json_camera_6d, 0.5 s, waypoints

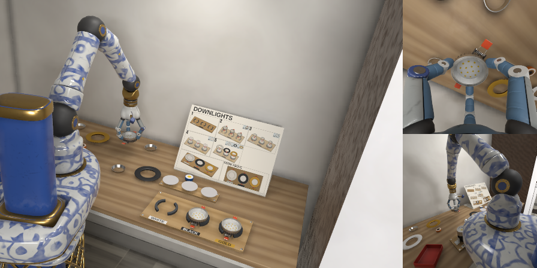R -328 2 1671, -13 88 46, -96 -22 16, 66, tips 0 -42 146, 35 20 146, -36 20 146. Base. Camera 899, 13 -88 -45
{"arm": {"position": [-0.328, 0.002, 1.671], "rotation": [-0.239, 0.422, -0.874, -0.963, -0.219, 0.158], "gripper": 0.066, "thumb": [0.000, -0.042, 0.146], "index": [0.035, 0.020, 0.146], "middle": [-0.036, 0.020, 0.146]}, "base": [0.000, 0.000, 0.000]}

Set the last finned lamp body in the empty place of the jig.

{"arm": {"position": [-0.233, 0.091, 1.519], "rotation": [-0.281, 0.404, -0.871, -0.952, -0.233, 0.199], "gripper": 0.052, "thumb": [0.000, -0.027, 0.143], "index": [0.017, 0.010, 0.140], "middle": [-0.016, 0.009, 0.140]}, "base": [0.000, 0.000, 0.001]}
